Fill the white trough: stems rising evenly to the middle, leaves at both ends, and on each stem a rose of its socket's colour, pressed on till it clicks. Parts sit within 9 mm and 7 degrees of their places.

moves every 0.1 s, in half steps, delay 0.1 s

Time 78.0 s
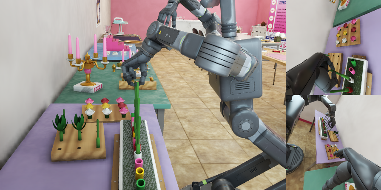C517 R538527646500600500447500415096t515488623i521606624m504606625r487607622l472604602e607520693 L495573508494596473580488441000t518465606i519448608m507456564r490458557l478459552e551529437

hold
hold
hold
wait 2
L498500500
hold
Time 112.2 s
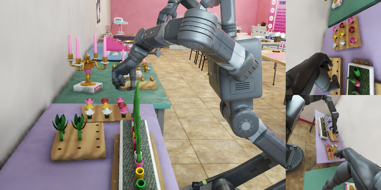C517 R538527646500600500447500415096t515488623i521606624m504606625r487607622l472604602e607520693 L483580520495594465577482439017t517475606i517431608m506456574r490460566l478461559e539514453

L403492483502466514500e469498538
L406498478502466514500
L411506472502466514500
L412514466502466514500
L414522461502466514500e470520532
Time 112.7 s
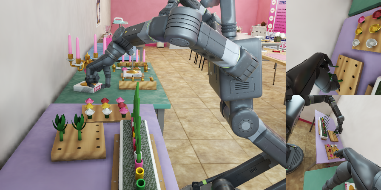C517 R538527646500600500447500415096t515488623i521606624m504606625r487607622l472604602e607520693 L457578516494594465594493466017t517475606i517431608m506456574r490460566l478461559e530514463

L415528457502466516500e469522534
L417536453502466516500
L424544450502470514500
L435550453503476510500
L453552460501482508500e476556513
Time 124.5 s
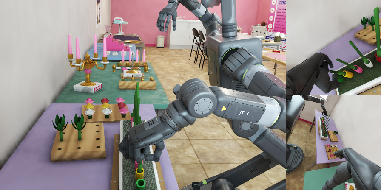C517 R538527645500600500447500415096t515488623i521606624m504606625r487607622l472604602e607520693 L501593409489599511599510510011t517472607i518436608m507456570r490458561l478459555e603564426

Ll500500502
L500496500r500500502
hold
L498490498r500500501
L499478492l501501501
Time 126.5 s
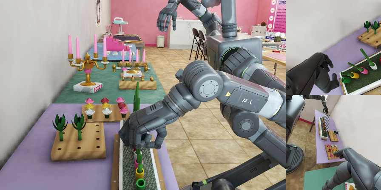C517 R538527645500600500447500415096t515488623i521606624m504606625r487607622l472604602e607520693 L502582403489599511599510510010t517471606i518435608m507456574r490460566l479461559e600561425

Li500499501
Lt501504506i499494508m499500507
Lt500516516i500480517m498495526
Lt501530517i503468515m499470544
Lt498533509i503470506m500448540
Lt498524501i505483500m501450522
Lt498512499i504493499m501467505
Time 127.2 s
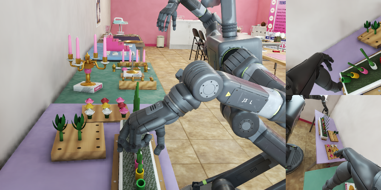C517 R538527645500600500447500415096t515488623i521606624m504606625r487607622l472604602e607520693 L502582403489599511599510510071t518500625i520401626m505428620r490460566l479461559e600561425

Lm501484500
Lt499501500
L498494502t499494502i500505501m500504500
L492480499500498500500t499493501i500507501m500511500
L481466504500496498500t500495501i500507501
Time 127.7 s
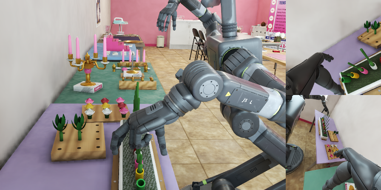C517 R538527645500600500447500415096t515488623i521606624m504606625r487607622l472604602e607520693 L502581403489599511599510510096t515509624i523398625m506398626r490460566l479461559e599560425

L463462517498492498500t500496500i500505500m500504500
L443464535498490498500t500499500i501500500
L427468553498486498500t500495501i500501500m500502500r500500499l500500499
L419472566499480496500t500498500i500501500m500501500r499500500l501500500
L418480574499476496500t500498500m500501500r499500500l501500500
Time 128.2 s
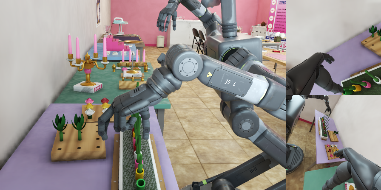C517 R538527645500600500447500415096t515488623i521606624m504606625r487607622l472604602e607520693 L490573409489599510598509518084t515503625i524403626m506405626r490460566l479461559e591552424

L415484580498474498500t500495501i500503501m500503500r500499498l500500498
L419490582499474496500t500500499i500501500m500499500r501500500l500500501
L422494585499472496500t500498500m500501500l500500501e420442524
L424498587499470496500t500496500i500502500m500502500r500500498l500499498e411438533
L426500587499470496500t500502500i500499500m500499500r500500501l500500501e408442543
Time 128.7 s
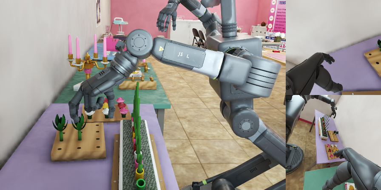C517 R538527645500600500447500415096t515488623i521606624m504606625r487607622l472604602e607520693 L468570430492600506592505540078t515499625i523406626m506406626r490460566l479461559e572538427

L428506589499470496500l500500501e405450552
L430508592497470496500e401456564
L436512591499472496500e402464572
L438516593499472496500
L440520593499474496500
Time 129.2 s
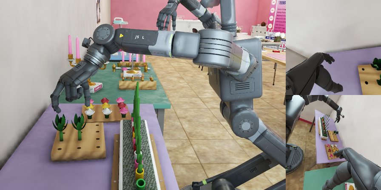C517 R538527645500600500447500415096t515488623i521606624m504606625r487607622l472604602e607520693 L449572454496600502578502563081t515501625i524405626m506405626r491460566l479461560e546525442

L444526594499476496500
L448532590498478498500
L455536585498482498500e433512594
L465538570498486498500e447516584
L475538551500490500500
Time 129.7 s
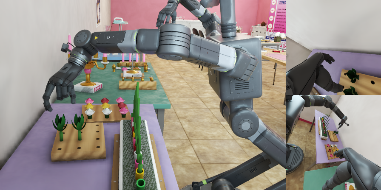C517 R538527646500600500447500415096t515488623i521606624m504606625r487607622l472604602e607520693 L434580478500600500562500578081t515501625i524405626m506405626r491460566l479461560e523525466

L488538527500494500500
L497530508
L500516498
hold
hold
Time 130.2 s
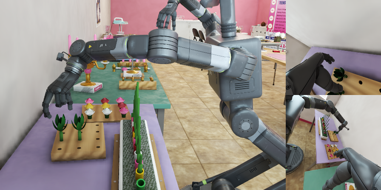C517 R538527646500600500447500415096t515488623i521606624m504606625r487607622l472604602e607520693 L430589486500600500558500581081t515501625i524405626m506405626r491460566l479461560e518529475

hold
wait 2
L504498497
hold
L504496497
hold
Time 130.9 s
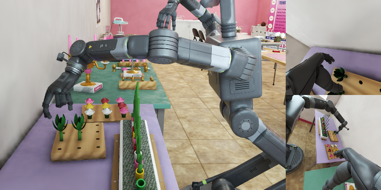C517 R538527646500600500447500415096t515488623i521606624m504606625r487607622l472604602e607520693 L431589485500600500558500581081t515501625i524405626m506405626r491460566l479461560e518529474

hold
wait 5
L500510498t500499500i500501500m500502500
L500524500500498500500t500493500i500506500m500508500
L502534500t500490500i500510500m500512500
L502534500t500490500i500510500m500512500
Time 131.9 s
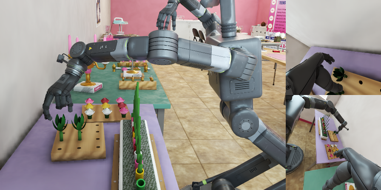C517 R538527646500600500447500415096t515488623i521606624m504606625r487607622l472604602e607520693 L431591485500600500558500582076t515499625i523407626m506408626r491460566l479461560e518531474

L502530500t500491500i500510500m500512500
L502520500t500491500i500510500m500512500
L502508500t500491500i500511500m500513500
L502502498t500491500i500513500m500508500
Lt500501499i500501499m500501499
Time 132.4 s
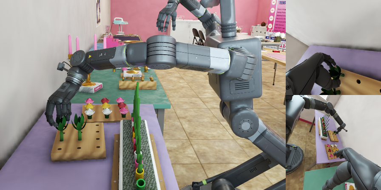C517 R538527646500600500447500415096t515488623i521606624m504606625r487607622l472604602e607520693 L431598486500600500558500582043t515484625i523425626m506428626r491460566l479461560e517534475

Lt500496499i500499499m500502498r500500498l500500498
Lr500500497
Lt500493499i500503499m500505499l501500497
Li500503500r500500497
L502494498r500500497l501499498
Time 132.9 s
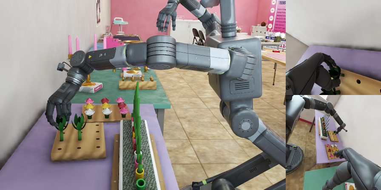C517 R538527646500600500447500415096t515488623i521606624m504606625r487607622l472604602e607520693 L431598486500600500558500582040t515483624i524428625m506429625r491460564l479461557e517534475

L502478498l500500498e502486502
L502458498r499499498l500500498e504476502
L502436500500502500500e506468503
L503420504498506500500
L508408515492512497500r500499499l500499499
